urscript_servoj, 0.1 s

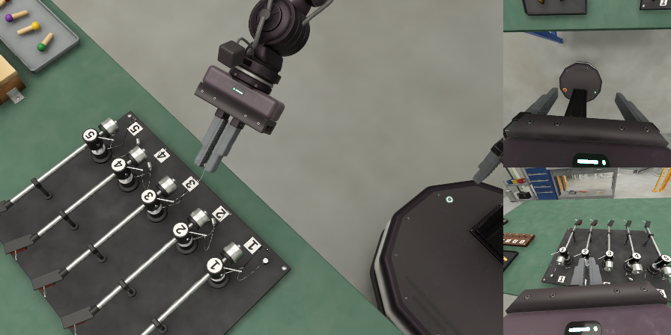R joints -11 89 -25 109 5 -4 -102, 545 -372 136, 82 26 -50, 31 -95 0, 7. L joints 135 -4 -117 119 -43 26 -147, 304 -55 203, 0 0 -100, 0 -100 0, 110. Torso joints 813. Camera 688 -66 796, -25 -36 -90, -79 61 -2
servoj([-0.1901, 1.5591, -0.4372, 1.9021, 0.0790, -0.0673, -1.7720]) # right
rq_move(239) # right
servoj([2.3564, -0.0684, -2.0418, 2.0833, -0.7425, 0.4509, -2.5588]) # left
rq_move(0) # left
set_torso([0.813])

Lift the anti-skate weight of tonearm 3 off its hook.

servoj([-0.1667, 1.4766, -0.4289, 1.9253, 0.0299, -0.1215, -1.8336]) # right
rq_move(241) # right
servoj([2.3570, -0.0688, -2.0409, 2.0840, -0.7427, 0.4505, -2.5581]) # left
